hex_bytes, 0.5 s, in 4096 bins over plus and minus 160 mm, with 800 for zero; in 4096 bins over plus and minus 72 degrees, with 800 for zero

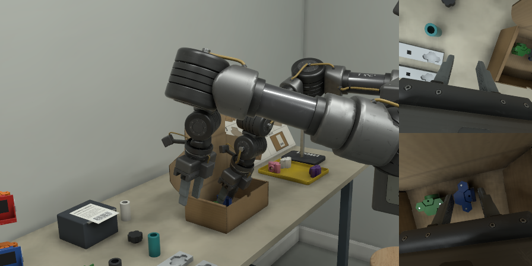R 62 576 1322, -35 90 27, 61 0 79, 48. L -39 470 1099, -19 97 15, 59 0 81, 44. Base. Camera 607, -1 27 96, 100 3 0

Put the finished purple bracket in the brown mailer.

9398AF4C47F87EC82B80180080080080080080099D800800800
